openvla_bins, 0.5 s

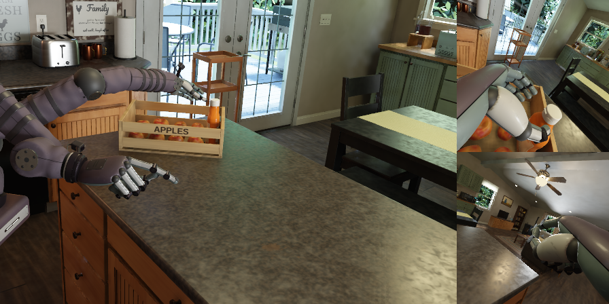R -177 100 1020, 64 67 38, 76 -46 -46, 0, tips 35 88 105, 29 118 140, 5 32 67, -9 30 61, -22 31 56. L -108 -228 1918, 79 44 43, 24 42 -88, 63, tips 15 -3 140, 21 -81 141, 4 -81 141, -12 -81 136, -27 -84 121. Camera 766, 9 -92 -39

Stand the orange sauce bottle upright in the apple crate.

128 128 128 128 128 128 0 128 128 128 128 128 128 128 128 128 128 128 128 128 128 128 88 90 100 128 128 128 141 128 128 128 128 128 128 128 128 128 128 128 128 128 128 128
